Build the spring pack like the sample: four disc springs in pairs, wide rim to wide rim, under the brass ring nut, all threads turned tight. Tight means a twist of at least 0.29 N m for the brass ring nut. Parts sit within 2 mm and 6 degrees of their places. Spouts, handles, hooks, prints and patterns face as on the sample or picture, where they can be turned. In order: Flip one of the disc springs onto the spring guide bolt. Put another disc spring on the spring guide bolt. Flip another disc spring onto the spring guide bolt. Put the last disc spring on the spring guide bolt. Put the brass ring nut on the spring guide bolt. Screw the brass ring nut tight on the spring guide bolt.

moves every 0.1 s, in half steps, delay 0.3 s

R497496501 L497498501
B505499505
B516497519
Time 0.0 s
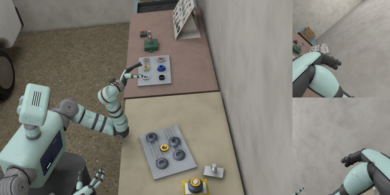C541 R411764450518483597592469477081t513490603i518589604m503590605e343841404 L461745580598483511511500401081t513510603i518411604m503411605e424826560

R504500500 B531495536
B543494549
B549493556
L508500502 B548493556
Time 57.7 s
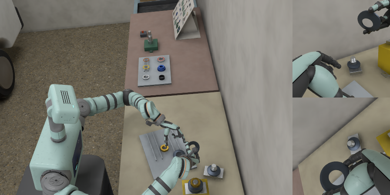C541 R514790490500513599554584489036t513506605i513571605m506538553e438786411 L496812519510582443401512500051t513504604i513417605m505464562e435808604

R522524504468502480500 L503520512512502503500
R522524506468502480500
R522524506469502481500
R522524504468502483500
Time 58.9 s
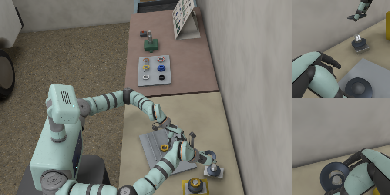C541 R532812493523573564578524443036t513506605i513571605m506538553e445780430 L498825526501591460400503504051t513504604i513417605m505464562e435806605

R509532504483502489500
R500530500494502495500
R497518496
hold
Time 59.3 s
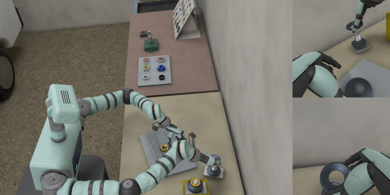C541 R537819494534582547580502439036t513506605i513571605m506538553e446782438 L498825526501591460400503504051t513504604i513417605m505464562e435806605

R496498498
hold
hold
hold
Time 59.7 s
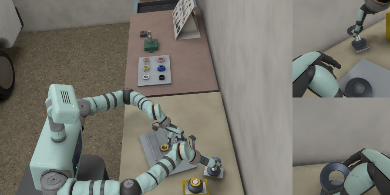C541 R538823494535582545579500439036t513506605i513571605m506538553e446784439 L498825526501591460400503504051t513504604i513417605m505464562e435806605

R495496496 L497496496
hold
hold
hold
R495502496505500509500 L498512490499498502500
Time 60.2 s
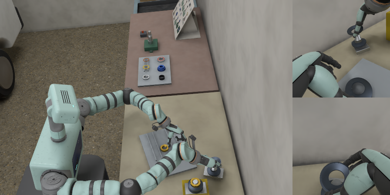C541 R538823494535582545579500439036t513506605i513571605m506538553e446784439 L498825526501591460400503504051t513504604i513417605m505464562e435806605

R495508496507500519500 L499526484496496505500
R497514496507498521500 L500534482496496505500
R497516496509500518500 L500536482496496505500
R495520497506500512500 L499530488496496503500
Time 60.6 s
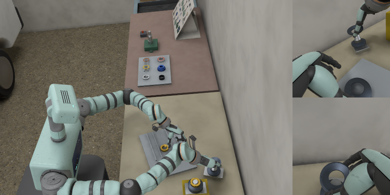C541 R537824493533582547579503439036t513506605i513571605m506538553e446784439 L498826525500591459400502504051t513504604i513417605m505464562e435807604

R495516497t500511499i501491500 L496524498
R496508498 L495520502
R496500498 L497516501
L497510501
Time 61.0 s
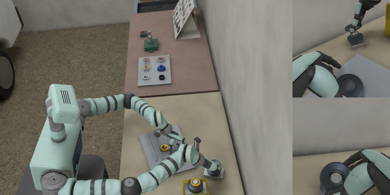C541 R537828493522583551578516439036t513506605i513571605m506538553e446786443 L499833522499590456400499501051t513504604i513417605m505464562e435812602

hold
hold
hold
R496498500
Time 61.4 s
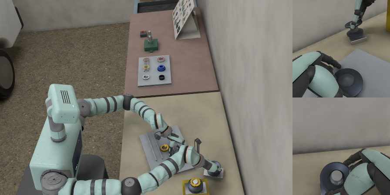C541 R537830493521583551578517440036t512506605i513571606m506538553e446787443 L499838523499590456400499500051t513504604i513417605m505464562e433814602

R496502500
R494510499
R495512497
R496510498
R496506498
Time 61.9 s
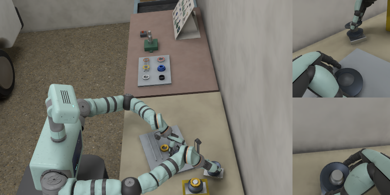C541 R537831493521583551578517440036t512506605i513571606m506538553e446788444 L499838523499590456400499500051t513504604i513417605m505464562e433814602

hold
hold
Rt502511500
hold
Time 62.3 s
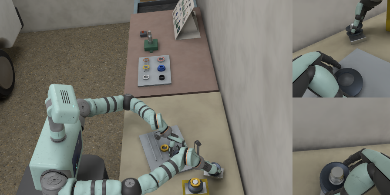C541 R537833493522583551578516440036t512506605i514571606m506538553e446789444 L499838523499590456400499500051t513504604i513417605m505464562e433814602

hold
Rt501509500i499494500 Lt500497500i500505500
Rt500503500i500498500 Lt500491500i500511500
Rt500499500i500501500 Li500506501
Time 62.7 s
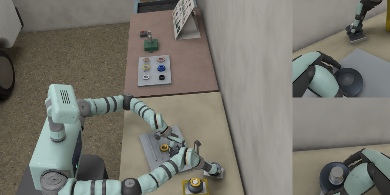C541 R537834493522583551578516440036t513506605i514571606m506538553e446789444 L499838523499590456400499500051t513504604i513417605m505464562e433814602

Rt500499500 Li500507501m500500499
Rt500498500i500502500 Lt500491500i500511500m500500497
Rt500498500i500502500 Lt500489500i500514500
Rt500495500i500507500m500500501 Lm500500497
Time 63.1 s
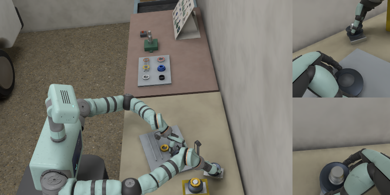C541 R537834493522584551578516440038t512504605i514572605m506538553e446789444 L499838523499590456400499500040t513497604i513424605m505464562e433814602

Rt500493500i499511500m500499504 Lm500500497
Ri499511499m500498506 Lt501489500
Ri499504500m500499506 Lm500500497
Ri500499500m500500505
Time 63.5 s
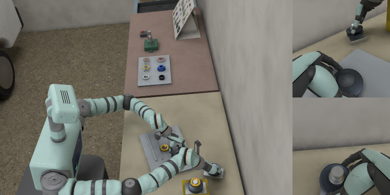C541 R537834493521583551578517440044t512501605i514577606m506538554e446789444 L499838523499590456400499500038t512496604i513426606m505464559e433814602

hold
Lm500500498
Rm500500501
R496492498 L498496499
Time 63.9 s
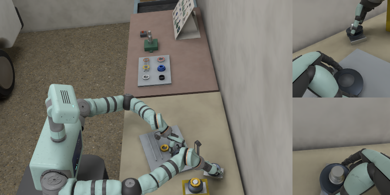C541 R537834493521583551578517440051t512496605i513583605m506537561e446789444 L499838523499590456400499500038t513495605i513426606m505463555e433814602

R496474498 L499486497m500499499
R495450497498500499500 L497470496
R494434488494494499500 L497446496
R494426480488488497500 L501428494
R494434471482482491500e498464477 L520428481496494498500
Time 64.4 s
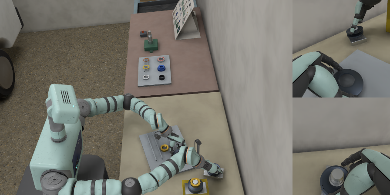C541 R537830493521584551578517440051t512496605i513583605m506537562e446788444 L499837523499590456400499500039t513496605i513426606m505463553e434814602

R493446463478478490500 L544440464494488499500
R495454460476474490500 L562464450494484499500
R495456460476474490500 L572484444493482497500
R495456460476474490500 L574492443491482496500
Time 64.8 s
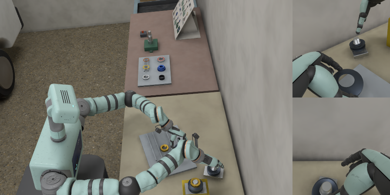C541 R537818489520587545583509445051t512496605i513583605m506537562e446780439 L501824521500589455400499499039t513496605i512426606m505462553e438807600

R492456461476474490500 L573494442491482496500
R491454463477474489500 L573494442490480493500
R492454461477476489500 L572494444492480494500
R494456462474476490500 L561500452494484495500
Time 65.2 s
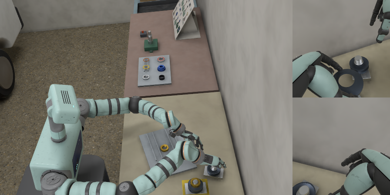C541 R536807479520593530593491465051t512496605i513583605m506537562e445775431 L519820508507586450401499484039t513496605i512426606m505462553e446804584

R493458463474474490500 L544506464494486495500
R493458463476474490500 L525516481
R493456463476474490500 L507524495
R493456463476476490500 L498516499
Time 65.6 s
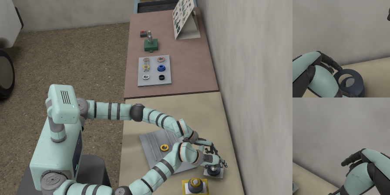C541 R536798470524596516597478487051t512496605i513583605m506537562e442772423 L535820496516583446404501472039t513496605i512426606m505462553e450800565

R492458465476476490500
R493462468478476490500
R493466472482480491500 L496496503
R494480484489490495500
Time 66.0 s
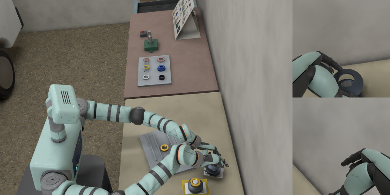C541 R535789461529596503595471511051t512496605i513583605m506537562e440768417 L537824494519582446405502470039t513496605i512426606m505462553e450801560

hold
hold
Lt499489500
hold
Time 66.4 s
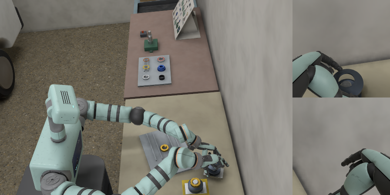C541 R535784455534594496591468525051t512496605i513583605m506537562e437767413 L537824494519582446405502470039t513496605i512426606m505462553e450801560

hold
R496496503 L495496502
R496496505 L494496504
hold
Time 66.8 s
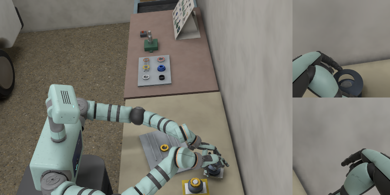C541 R535784456534594496591468525051t512496605i513583605m506537562e437767413 L537824494519582446405502470039t512496605i512426606m505462553e450801560

hold
Lt502488500
hold
L499502502496500498500
L502514505492500498500
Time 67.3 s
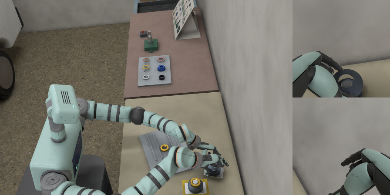C541 R535784456534594496591468525051t512496605i513583605m506537562e437767413 L537824495519582446405502470039t511496605i512426606m505462553e450801560

L502520505492500498500
L500520504
L496522503
L496520500
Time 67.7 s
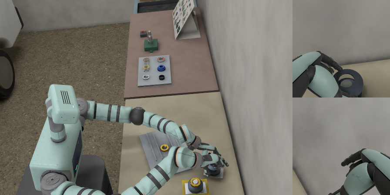C541 R535784456534594496591468525051t512496605i513583605m506537562e437767413 L537826495519580444405501470039t512496605i512426606m505462553e450803561

L496512500
L496504503
hold
L496496503
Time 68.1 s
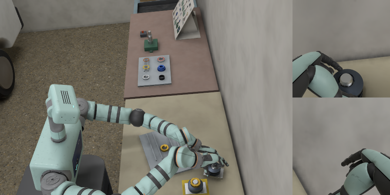C541 R535784456534594496591468525051t512496605i513583605m506537562e437767413 L538831495520579442405501470039t512496605i512426606m505462553e449806561

hold
hold
L496496503
hold
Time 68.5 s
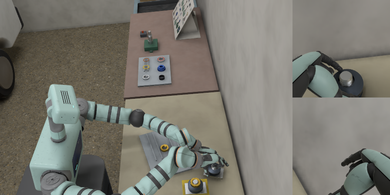C541 R535784456534594496591468525051t512496605i513583605m506537562e437767413 L538832495520579442405502470039t513496605i512426606m505462553e449806561

hold
L495498502t500491500i501508500
Lt500497500i500503500
L496498503t500501500i500499500
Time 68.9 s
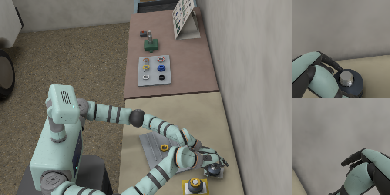C541 R535784456534594496591468525051t512496605i513583605m506537562e437767413 L538832495520579442405502470039t513496605i512426606m505462553e449806561

L497494501t500501500i500499500
L497476501t500502500i500498500
L494456504t500502500i500498500e507476503
L481446511505508498500t500506500i500494500m500501503
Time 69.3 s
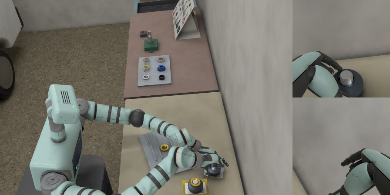C541 R535784456534594496591468525051t512496605i513583605m506537562e437767413 L538832495520579442405502470040t512497604i513425606m505462553e449807561

L468448520510516498500i500494500m500500505
L454470531512524497500m500500505
L447490536518530495500m500500505
L446500538518530495500m500501504
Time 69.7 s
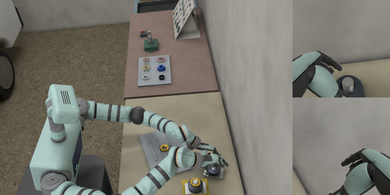C541 R535784456534594496591468525051t512496605i513583605m506537562e437767413 L536825496519580443404503472045t512500605i512422606m505463554e450803564

L444502537518530495500m500500503
R497498501 L443504539520532496500m500500502
L444504537520532496500
L444502537519532498500
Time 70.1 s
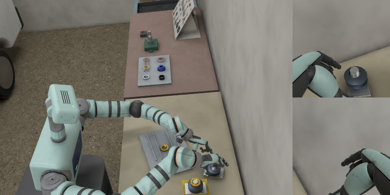C541 R535784456534594496591468525051t512496605i513583605m506537562e437767413 L526822504511586450401508492051t512504604i512418606m505463560e448804577

L444502537519532498500
L444502537520532496500
L444504537520530496500
L444504537520530496500
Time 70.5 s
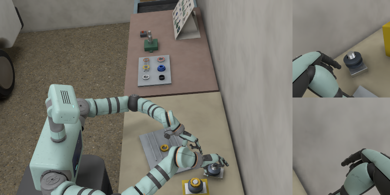C541 R535784456534594496591468525051t512496605i513583605m506537562e437767413 L513823512504592462402511517051t512504605i512418606m505463562e444804590

L443504535520532496500
L443504535519532498500
L442504537519532498500
L442504537518532495500
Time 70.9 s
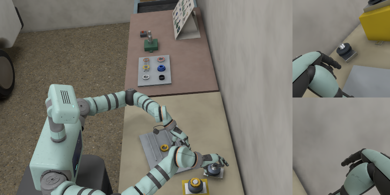C541 R535784456534594496591468525051t512496605i513583605m506537562e437767413 L501825521500597476409510541051t512504605i512418606m505463562e439803601

L445504536518530495500
L451502532517526497500
L461502526514522498500
L476500513
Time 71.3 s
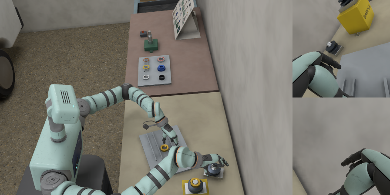C541 R535784456534594496591468525051t512496605i513583605m506537562e437767413 L489826529499599490422506562051t512504605i512418606m505463562e433800610

L492498503502504501500
hold
L498496499
hold
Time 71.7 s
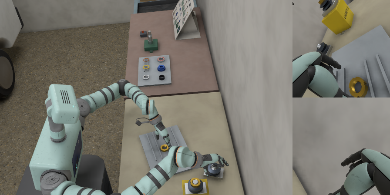C541 R535784456534594496591468525051t512496605i513583605m506537562e438767413 L480827535501600500432501574051t512504605i512418606m505463562e429798615

hold
hold
L501498498
hold
L498496499
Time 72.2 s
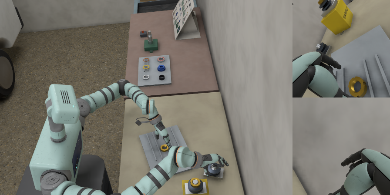C541 R535784456534594496591468525051t512496605i513583605m506537562e438767413 L480827535500600500433500574051t512504605i512418606m505463562e429798615

hold
hold
L497514501
L497530501
L499534502
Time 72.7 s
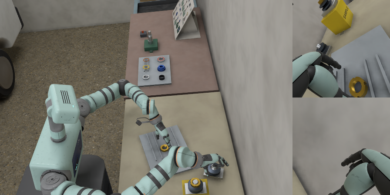C541 R535784456534594496591468525051t512496605i513583605m506537562e438767413 L481827535500600500433500574051t512504605i512418606m505463562e429798615

L498530499
L498526499
L498520499
L496510500
